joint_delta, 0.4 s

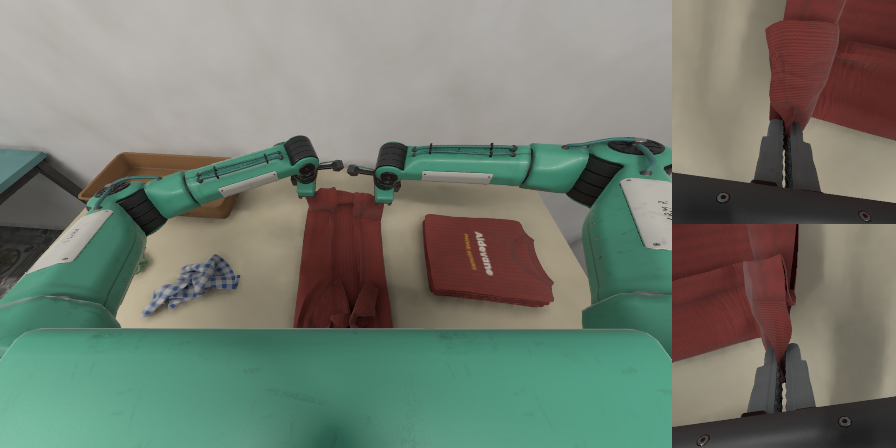R joints 84 35 -102 105 63 -73 -12, 617 -136 935, 31 -2 -95, 95 -3 31, 5. L joints 67 28 -79 97 54 -85 -25, 643 83 932, 30 -1 -95, -95 3 -30, 4. Torso joints 705. Base. Head 0 55. Camera 136 0 1484, 57 0 -82, 0 -100 0

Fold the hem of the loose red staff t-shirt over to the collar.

R500500500501498500501495 L500501500501498500501498 B408500499
